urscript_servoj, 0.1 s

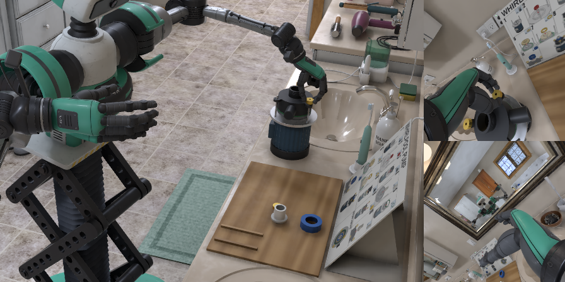R joints 21 51 40 117 -80 67 -111, 426 -333 585, 31 95 -4, 95 -31 6, 96, tips 15 -12 123, 21 106 124, 4 106 125, -13 107 122, -28 104 102. L joints 93 96 -91 102 68 -57 37, 461 538 229, -2 0 -100, -91 -41 2, 17, tips 16 -31 124, 23 -64 126, 5 -63 125, -10 -40 60, -21 -40 54. Torso joints 283. Base. Camera 1015 -1106 1077, -41 75 -51, 87 50 4
servoj([0.3601, 0.8959, 0.6903, 2.0386, -1.3996, 1.1778, -1.9435]) # right
rq_move(0) # right
set_thumb([0.015, -0.012, 0.123]) # right
set_index([0.021, 0.106, 0.124]) # right
set_middle([0.004, 0.106, 0.125]) # right
set_ring([-0.013, 0.107, 0.122]) # right
set_little([-0.028, 0.104, 0.102]) # right
servoj([1.6214, 1.6703, -1.5891, 1.7788, 1.1917, -0.9940, 0.6442]) # left
rq_move(209) # left
set_thumb([0.016, -0.031, 0.124]) # left
set_index([0.023, -0.064, 0.126]) # left
set_middle([0.005, -0.063, 0.125]) # left
set_ring([-0.010, -0.040, 0.060]) # left
set_little([-0.021, -0.040, 0.054]) # left
set_torso([0.283])
set_base([0.000, 0.000, 0.0000])

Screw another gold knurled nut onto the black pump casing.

servoj([0.3602, 0.8961, 0.6900, 2.0370, -1.3996, 1.1778, -1.9445]) # right
servoj([1.6101, 1.6755, -1.5828, 1.6505, 1.5908, -0.8852, -0.0322]) # left
rq_move(250) # left
set_thumb([0.015, -0.048, 0.118]) # left
set_index([0.022, -0.053, 0.122]) # left
set_middle([0.005, -0.054, 0.121]) # left
set_ring([-0.010, -0.041, 0.058]) # left
set_little([-0.021, -0.041, 0.052]) # left
set_base([0.000, 0.000, 0.0001])
